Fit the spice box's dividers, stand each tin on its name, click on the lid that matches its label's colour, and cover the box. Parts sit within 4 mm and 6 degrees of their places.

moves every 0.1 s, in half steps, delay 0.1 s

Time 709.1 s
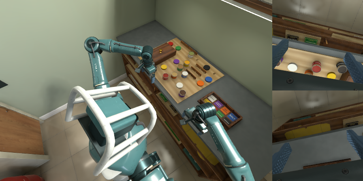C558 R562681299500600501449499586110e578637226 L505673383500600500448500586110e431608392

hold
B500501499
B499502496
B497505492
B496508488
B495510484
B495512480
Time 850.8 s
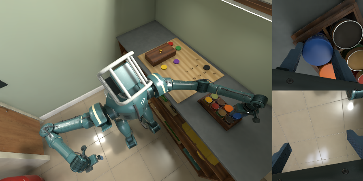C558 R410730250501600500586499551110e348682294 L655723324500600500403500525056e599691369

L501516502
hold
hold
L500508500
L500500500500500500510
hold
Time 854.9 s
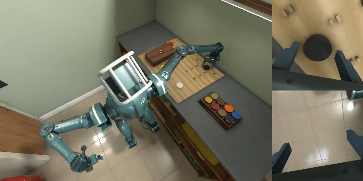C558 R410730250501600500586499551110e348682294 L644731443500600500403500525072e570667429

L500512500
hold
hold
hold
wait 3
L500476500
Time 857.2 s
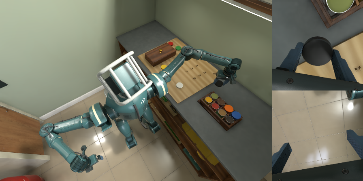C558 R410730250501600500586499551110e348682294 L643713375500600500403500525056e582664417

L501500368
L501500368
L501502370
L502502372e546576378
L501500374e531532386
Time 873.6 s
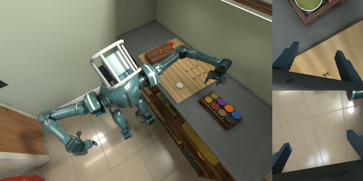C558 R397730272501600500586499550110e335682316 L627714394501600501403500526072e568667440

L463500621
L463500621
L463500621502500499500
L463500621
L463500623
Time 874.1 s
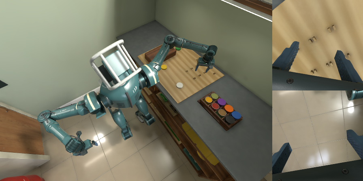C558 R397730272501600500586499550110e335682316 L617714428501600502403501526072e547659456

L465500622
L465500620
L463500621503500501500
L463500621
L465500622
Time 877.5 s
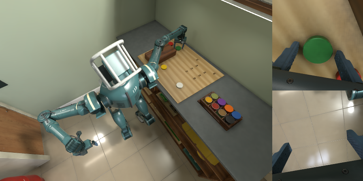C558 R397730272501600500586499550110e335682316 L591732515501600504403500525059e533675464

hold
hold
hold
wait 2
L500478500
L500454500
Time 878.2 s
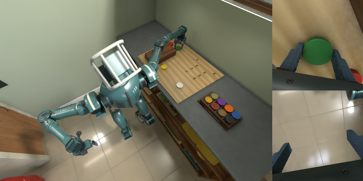C558 R397730272501600500586499550110e335682316 L591730515501600504403500525056e533674464

L501440497
L501436493
L505444481
L509456464e483468500
L517472430e467466503
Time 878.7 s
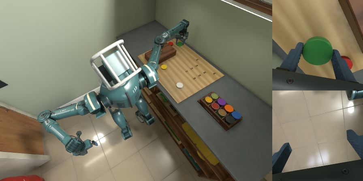C558 R397730272501600500586499550110e335682316 L593714509501600504403500525056e532666464

L522486400
L526496384498502501500
L530500378
L531500375
L530500376
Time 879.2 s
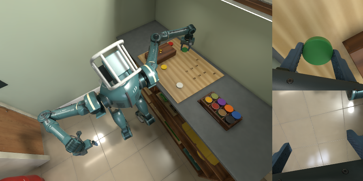C558 R397730272501600500586499550110e335682316 L599713480501600505403500526056e525660464

L531502375
L531502375
L531500375
L531500375
L530502376
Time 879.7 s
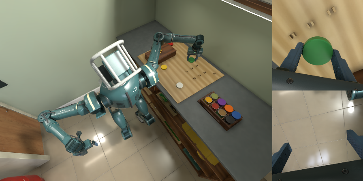C558 R397730272501600500586499550110e335682316 L608713446501600504403500526056e534657461

L530502376
L530500378
L530500378
L531500375
L531500375e579528455
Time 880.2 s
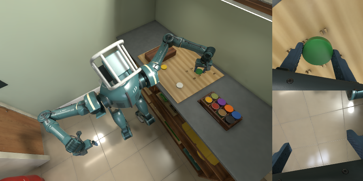C558 R397730272501600500586499550110e335682316 L616713411501600504403500526056e553657451

L530500378
L531500380
L530500378
L532500377
L532502377497500499500
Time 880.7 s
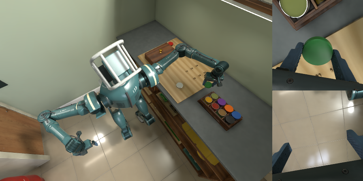C558 R397730272501600500586499550110e335682316 L624713377501600504403500526056e576672431

L530502378
L532502377e548572364
L532502377e534530365
L529498380e520506373
L526498393e511488388
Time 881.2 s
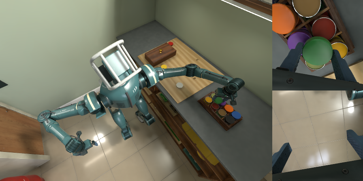C558 R397730272501600500586499550110e335682316 L632714344500600504403499525056e587687395

L521500418e503480417
L516498448
L510500477499500498500
hold
hold
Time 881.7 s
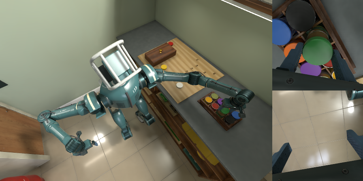C558 R397730272501600500586499550110e335682316 L635714331501600504403500526056e587684382

hold
L499510498492500501500
L500522494484500504500
L500524496484500504500
L498520496488500503500
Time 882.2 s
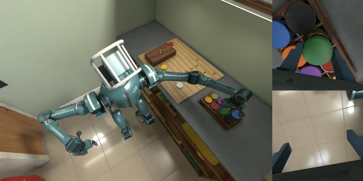C558 R397730272501600500586499550110e335682316 L635718330499600495403500526056e587687385

L500518500
L500516500498500501500
L498510496
L500504494504500498500
L500506496514500497500
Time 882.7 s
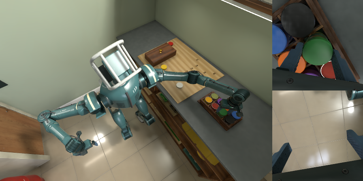C558 R397730272501600500586499550110e335682316 L635721329499600494403500525056e587689386

L499510498520500496500
L498516501514500497500
L501522502
L502518504
hold
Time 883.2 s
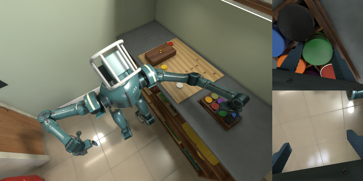C558 R397730272501600500586499550110e335682316 L634723329502600503403501526056e587689383

hold
L501508502
L500502500503500501510
L498500501
hold
hold
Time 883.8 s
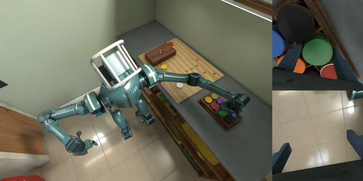C558 R397730272501600500586499550110e335682316 L634723329501600504403500526066e587689382

L500496500
L499482503
L494464507500500500506
L482458518
L467462535498500501500e504486557
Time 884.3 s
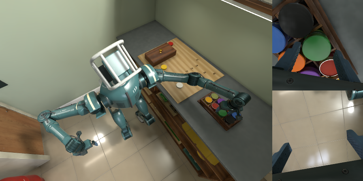C558 R397730272501600500586499550110e335682316 L633718330501600504403500526071e587687384

L444478559e500486597
L423492581498500501500
L409500591
L408500591499500503500
L408500591
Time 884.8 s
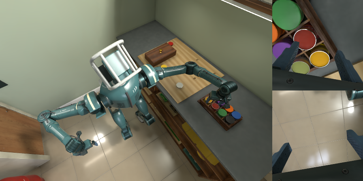C558 R397730272501600500586499550110e335682316 L615713350502600502403502526072e583682417

L408500593497502503500
L411500590
L420498580
L440500559500500504500
L460502540
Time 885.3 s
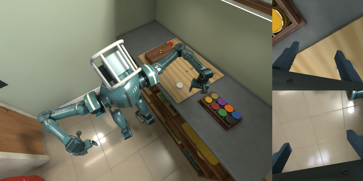C558 R397730272501600500586499550110e335682316 L592713373502600501404501526072e564666444

L480502519499500503500
hold
L500500500
hold
B499500500
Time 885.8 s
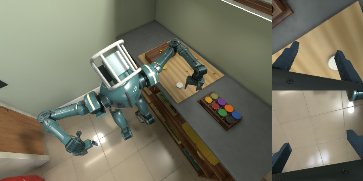C558 R397730272501600500586499550110e335682316 L589713377500600500404500527072e561664447

B494500500
B484500500
B473500500
B463501501
B454501501
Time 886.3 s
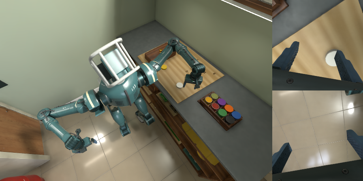C558 R392730281501600500586499550110e330682325 L583713386500600500404500526072e556664456

B447501501
B441500501
B437500501
B435501501
B434501501
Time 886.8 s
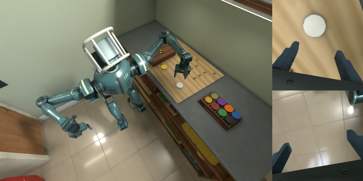C558 R376730310501600500586499551110e314682353 L567713416500600500403500526072e539664485

L500500500 B436501501
B440501501
B445501500
B452500500
B461500501
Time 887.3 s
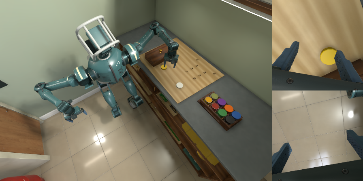C558 R361729336501600500586499551110e298682381 L553713442500600500403500526072e523664514

B471500501
B481501500
B491501500
hold
hold
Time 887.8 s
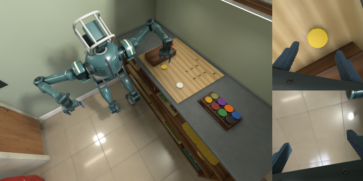C558 R356729346501600500586499551110e294682389 L547713453500600500403500526072e519664522

hold
hold
L501520502
L499542503
L499556503
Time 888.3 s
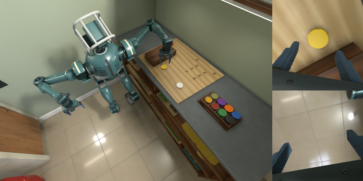C558 R356730345501600500586499551110e294682389 L547718453500600500403500526072e518664522

L501560502
L500556500
L498546501
L500532500
L500520500500500500470
